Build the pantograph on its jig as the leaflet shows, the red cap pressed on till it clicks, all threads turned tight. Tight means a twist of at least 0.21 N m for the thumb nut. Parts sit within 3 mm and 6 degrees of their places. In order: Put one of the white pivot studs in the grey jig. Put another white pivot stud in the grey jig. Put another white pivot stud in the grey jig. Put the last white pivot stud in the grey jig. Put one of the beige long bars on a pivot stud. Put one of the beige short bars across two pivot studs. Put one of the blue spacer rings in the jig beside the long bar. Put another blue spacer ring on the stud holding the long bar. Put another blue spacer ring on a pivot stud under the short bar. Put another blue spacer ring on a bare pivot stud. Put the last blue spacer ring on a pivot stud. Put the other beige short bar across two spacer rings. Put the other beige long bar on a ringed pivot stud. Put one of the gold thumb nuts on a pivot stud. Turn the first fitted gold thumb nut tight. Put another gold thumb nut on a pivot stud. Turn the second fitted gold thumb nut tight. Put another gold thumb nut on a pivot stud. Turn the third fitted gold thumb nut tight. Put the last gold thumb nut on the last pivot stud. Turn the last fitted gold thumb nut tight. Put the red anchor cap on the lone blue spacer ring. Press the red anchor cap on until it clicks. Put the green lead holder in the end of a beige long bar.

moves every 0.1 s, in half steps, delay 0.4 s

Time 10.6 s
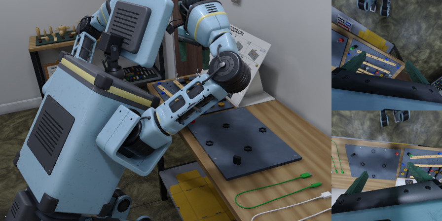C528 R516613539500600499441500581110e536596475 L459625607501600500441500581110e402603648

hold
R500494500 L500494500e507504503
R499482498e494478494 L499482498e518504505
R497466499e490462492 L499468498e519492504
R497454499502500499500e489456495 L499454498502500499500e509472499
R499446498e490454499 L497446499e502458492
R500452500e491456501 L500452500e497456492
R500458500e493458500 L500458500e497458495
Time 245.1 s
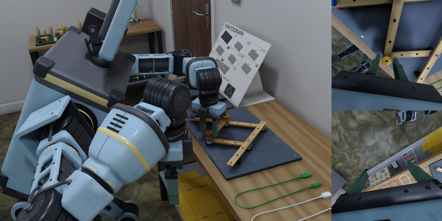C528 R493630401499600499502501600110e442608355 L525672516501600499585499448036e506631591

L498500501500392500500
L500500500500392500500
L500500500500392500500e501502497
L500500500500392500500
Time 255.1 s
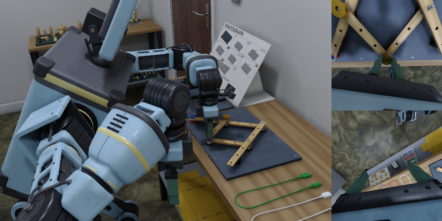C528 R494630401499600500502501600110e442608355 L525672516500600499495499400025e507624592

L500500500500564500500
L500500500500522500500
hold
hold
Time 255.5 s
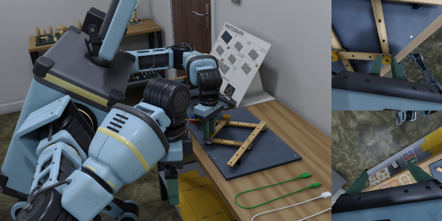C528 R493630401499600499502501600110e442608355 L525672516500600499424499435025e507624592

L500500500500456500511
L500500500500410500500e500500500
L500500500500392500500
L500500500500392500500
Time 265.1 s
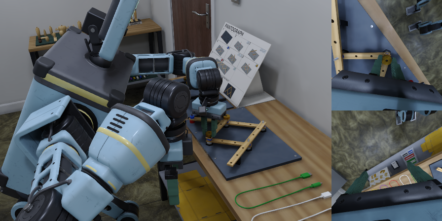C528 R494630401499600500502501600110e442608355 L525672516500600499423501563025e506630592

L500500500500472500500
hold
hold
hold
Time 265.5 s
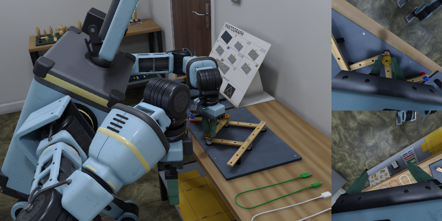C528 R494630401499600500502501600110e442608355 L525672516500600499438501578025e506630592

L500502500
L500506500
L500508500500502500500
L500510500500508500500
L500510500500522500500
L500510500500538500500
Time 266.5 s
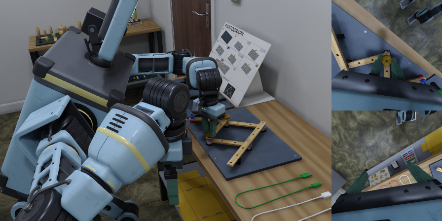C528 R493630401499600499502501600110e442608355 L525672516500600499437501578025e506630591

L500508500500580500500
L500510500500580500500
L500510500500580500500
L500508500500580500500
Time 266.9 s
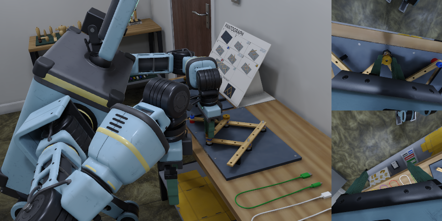C528 R493630401499600500502501600110e442608355 L525672516501600499484501599025e506630591

L500508500500580500500
L500508500500580500500
L500510500500580500500
L500510500501580502500
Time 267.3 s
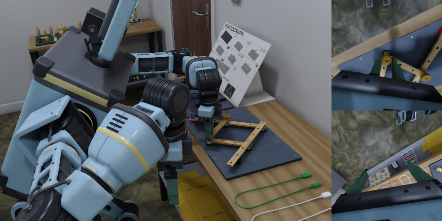C528 R493630401499600500502501600110e442608355 L525672516501600499541501591025e506629592

L501508502501580502500
L501508502500580500500
L500510500500580500500
L500510500500580500500
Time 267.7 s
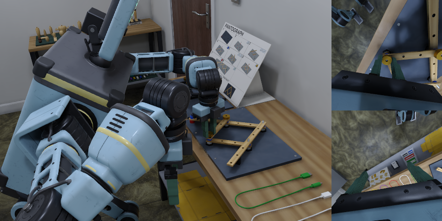C528 R493630401499600500502501600110e442608355 L525672516501600499585500553025e506629592

L500510500500580500500
L501510502500576500500
L501510502500560500500
L500510500500544500500
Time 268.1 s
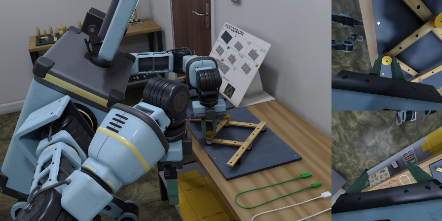C528 R493630401499600499502501600110e442608355 L525672516501600499600499496025e506629592

L500510500500536500500
L500510500500534500500
L501510502500534500500
L501510502500534500500
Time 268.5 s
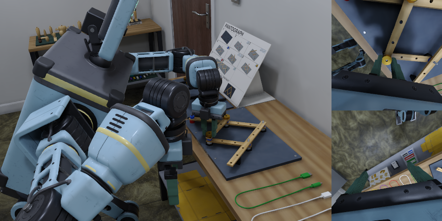C528 R493630401499600500502501600110e442608355 L525672516501600499586499449025e506628592

L501510502500534500500
L500510500500536500500
L500510500500536500500
L500510500500534500500
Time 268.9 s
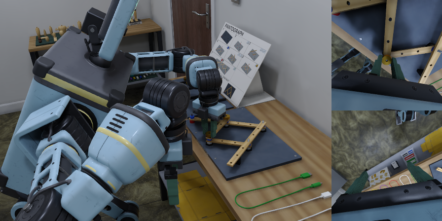C528 R493630401499600500502501600110e442608355 L525672516500600499571499430025e506628592

L501510502500526500500
L501508502500518500500
L501510502500514500500
L500510500500512500500
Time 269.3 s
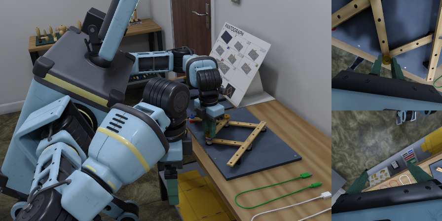C528 R493630401499600500502501600110e442608355 L525672516500600499551499414025e506628592

L500510500500512500500
L500508500500514500500
L501508502500514500500
L501510502500514500500
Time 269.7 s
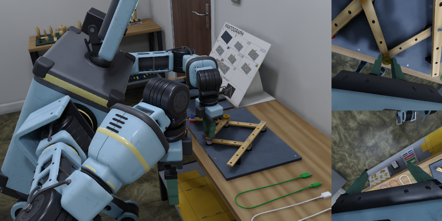C528 R493630401499600500502501600110e442608355 L525672516500600499541499409025e506628592

L501510502500514500500
L500508500500514500500
L500510500500514500500
L500510500500514500500
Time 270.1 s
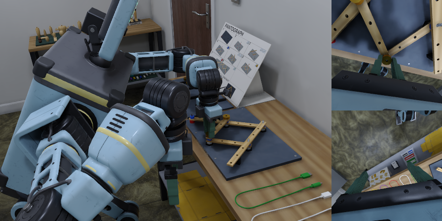C528 R493630401499600500502501600110e442608355 L525672516500600499533499406025e506628592

L500500500500500500500
hold
hold
hold
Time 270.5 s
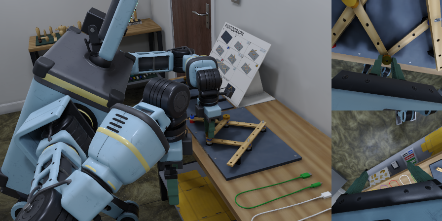C528 R493630401499600500502501600110e442608355 L525672516500600499525498403025e506628592

hold
L500500500500498500510
hold
hold
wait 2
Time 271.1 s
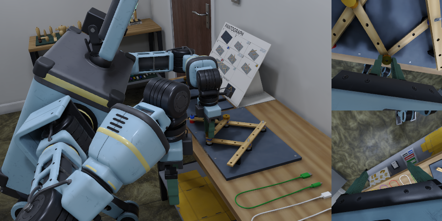C528 R493630401499600500502501600110e442608355 L525672516500600499526499403025e506628592

L501484504500498500500
L500460512500496500500
L498456540500486500500
L493470577500474500500
L492486601500466500500
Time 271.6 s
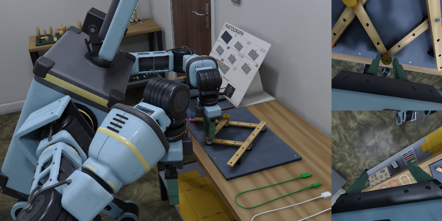C528 R493630401499600499502501600110e442608355 L525672516500600499527499404035e506628592

L492496608501464502500
L489500608501464502500e441492584
L489500608500464500500
L491500606500464500500
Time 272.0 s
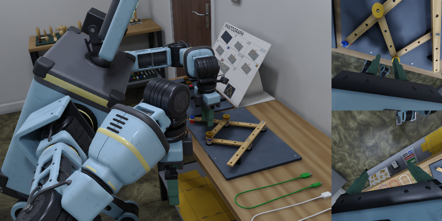C528 R494630401499600500502500600110e442608355 L524664528501600498540498408035e503624600

L491500606501464502500
L492500608503464501500
L490500609503464501503
L489500608500464500500
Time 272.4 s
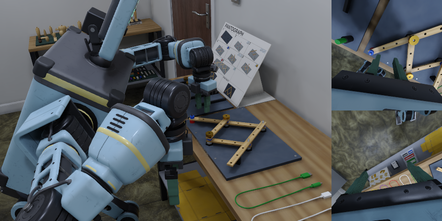C528 R493630401499600500502500600110e442608355 L522664552501600498563498423035e490623619

L491500606500464500500
L491500606500464500500
L491500606502462499500
L491500606503462501500
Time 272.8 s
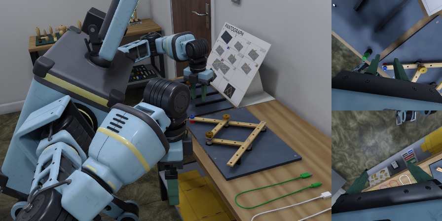C528 R494630401499600500502500600110e442608355 L520664575501600499582499443038e473622633

L492500608501464502500
L492500608500464500500
L491500606502464499500
L489500608502464499500
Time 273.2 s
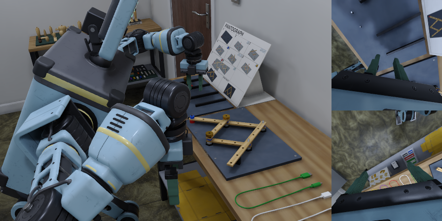C528 R493630401499600500502500600110e442608355 L519664599501600500595499468038e456620642

L492500608500464500500
L491502606500464500500
L492504604502464499500
L492516589503470501500
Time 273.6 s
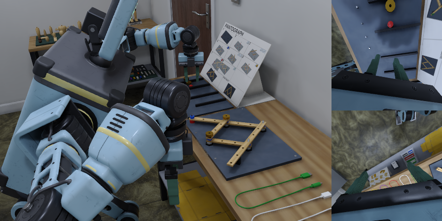C528 R493630401499600500502500600110e442608355 L517664622501600500600499495038e443618645

L493534569503478501500
L498540540502486499500
L499536517
L499522503500498500500
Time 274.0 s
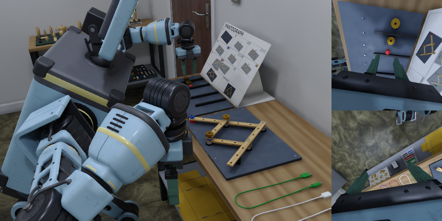C528 R493630401499600500502500600110e442608355 L515665645501600500598499522038e437616646

hold
L502502499
hold
hold
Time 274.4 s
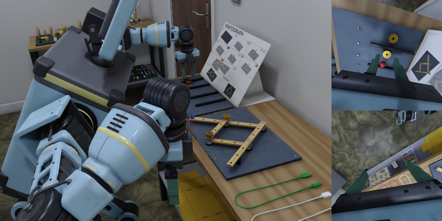C528 R493630401499600500502501600110e442608355 L514673653501600500595499530038e436616646

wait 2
L502514499
L503530501
L501536502500498500500
L500534500
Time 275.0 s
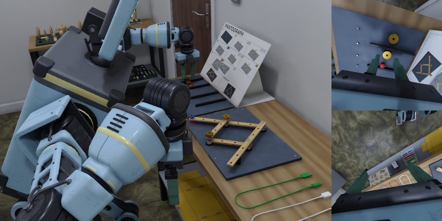C528 R493630401499600499502501600110e442608355 L515674653501600500595499531038e437616646

L500526500
L500516500
L500508500
hold
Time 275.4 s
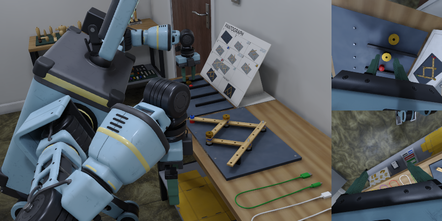C528 R494630401499600499502501600110e442608355 L515679653501600500595499531038e437617646

hold
L500500500500500500462
hold
hold
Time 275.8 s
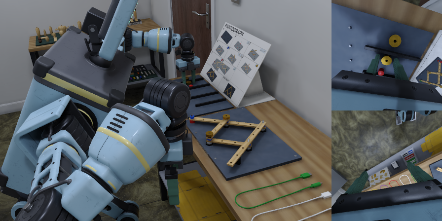C528 R493630401499600499502501600110e442608355 L515683653501600500595499532038e438618646

hold
L500496500
L500474500
L502448499
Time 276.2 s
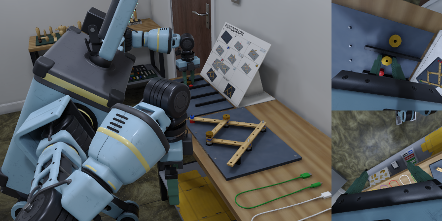C528 R493630401499600499502501600110e442608355 L515683653501600500595499532027e438618646

L504428492500496500500
L508424483500490500500
L517442467500480500500
L527468454500470500500
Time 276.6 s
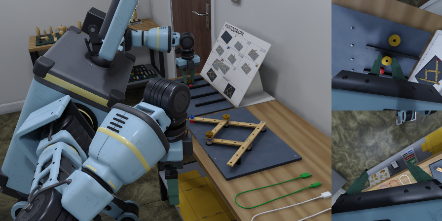C528 R494630401499600499502501600110e442608355 L515679653501600500595499532027e437617646

L531488446500466500500
L531496446500464500500
L530500444498464501500
L530500444498464501500
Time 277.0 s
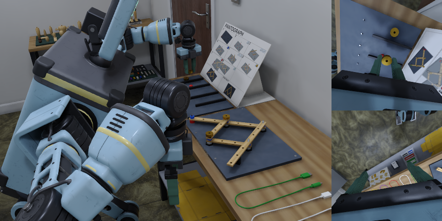C528 R493630401499600499502501600110e442608355 L518665648502600500591498542027e438616646

L530500444500464500500
L530500444500464500500
L530500444500464500500e540504488
L530500444499464498500
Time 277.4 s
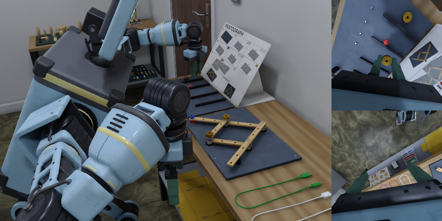C528 R493630401499600499502501600110e442608355 L524664636501600500576500565027e446619644

L530500444499462498500
L530502444500462500500
L532500443500464500500
L530500444500464500500
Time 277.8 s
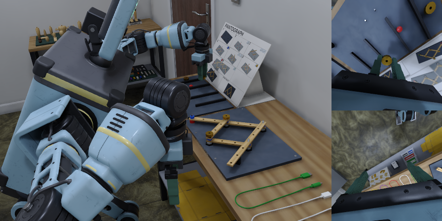C528 R494630401499600499502501600110e442608355 L531664623501600500556500583027e455621642

L530500444500464500500
L530500444500464500500
L530500444500464500500
L530500444499464498500
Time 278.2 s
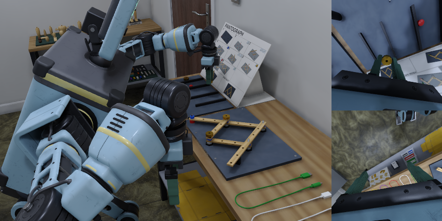C528 R494630401499600499502501600110e442608355 L538664611501600500531500595027e464623638

L530500444499464498500
L530500444500464500500e541502468
L530500444500464500500e545496466
L530500444500464500500e541502464
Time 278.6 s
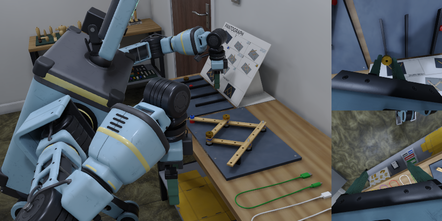C528 R494630401499600499502501600110e442608355 L544664599501600500504500600027e474626632

L530500444500464500500e541506461
L530500444500464500500e540504459
L530500444500464500500e537502459
L530498444501464497500
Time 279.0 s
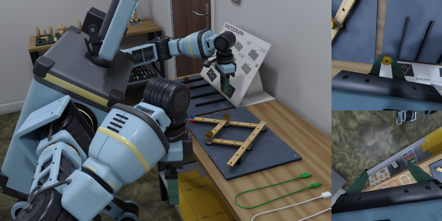C528 R493630401499600499502501600110e442608355 L551664586501600499476501597027e483626625

L530500444501464497500
L530502444500464500500
L530500444500464500500
L530500444500464500500
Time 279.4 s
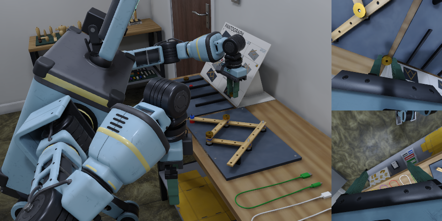C528 R494630401499600499502501600110e442608355 L557664574500600499451501587027e492627616

L530500444499464498500
L530500444499464498500
L530498444501464497500
L532498443502464499500
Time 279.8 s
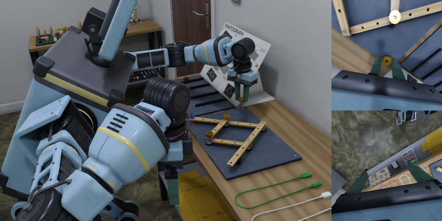C528 R494630401499600499502501600110e442608355 L564664562501600500429501570027e500627606

L531500446500464500500
L528502448500466500500
L524504453499470498500
L521506460499474498500e513488453
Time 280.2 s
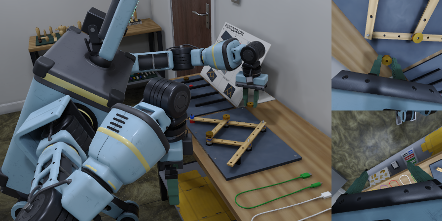C528 R494630401499600499502501600110e442608355 L570664549501600499412501548027e506627594

L517508472500482500500
L510510482500488500500
L504508492
hold
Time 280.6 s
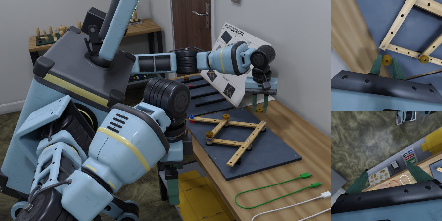C528 R494630401499600499502501600110e442608355 L576665538501600499403501525027e510626580

L500500500
hold
hold
hold
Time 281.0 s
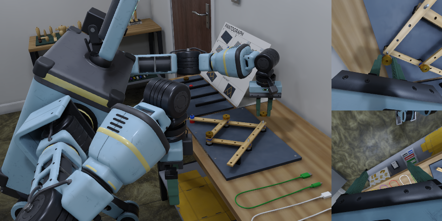C528 R494630401499600499502501600110e442608355 L578667535501600499402501518027e511624574

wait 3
L499502498
L499504496
L500506493
L499508491
L499508491
L498508494
L498510497
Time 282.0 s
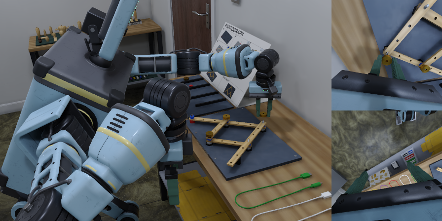C528 R493630401499600499502501600110e442608355 L578667535501600499402501518027e511625574

L500512500
L500510500
L500508500
L500506500
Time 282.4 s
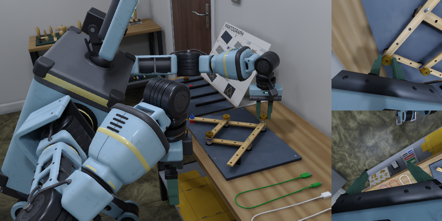C528 R493630401499600500502501600110e442608355 L578669533501600499402501518027e511626573

L500508500
hold
L500500500
hold
